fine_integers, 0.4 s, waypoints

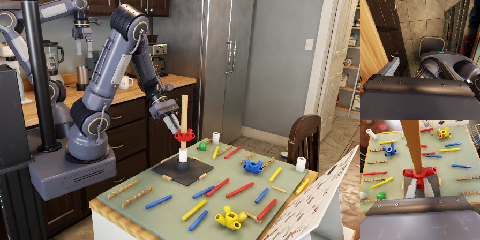R 349 -317 172, 12 -66 -74, -98 -18 0, 19. L 250 251 407, 0 0 -100, 0 -100 0, 110. Base. Camera -328 -1106 580, 62 71 -33, 76 -65 2
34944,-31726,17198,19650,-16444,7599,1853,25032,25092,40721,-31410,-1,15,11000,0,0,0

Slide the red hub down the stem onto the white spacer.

34950,-31738,13443,19684,-16452,7606,0,25059,25093,40715,-31409,-1,12,11000,-10,-8,2
